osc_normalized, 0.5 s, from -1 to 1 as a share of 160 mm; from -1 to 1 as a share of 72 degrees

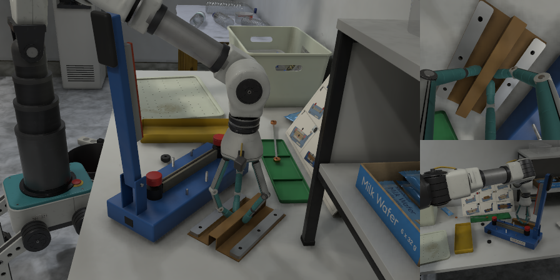R 257 -831 726, 0 0 -100, -40 92 0, 18, tips 0 -22 199, 9 7 197, -10 7 197. Base. Camera -184 -1440 1282, 46 76 -45, 87 -50 4

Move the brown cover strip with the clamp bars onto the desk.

[0.003, -0.001, -0.006, 0.000, 0.000, 0.000, 0.71, 0.000, -0.147, 0.039, 0.027, 0.095, 0.021, -0.021, 0.086, 0.019, 0.000, 0.000, 0.000]
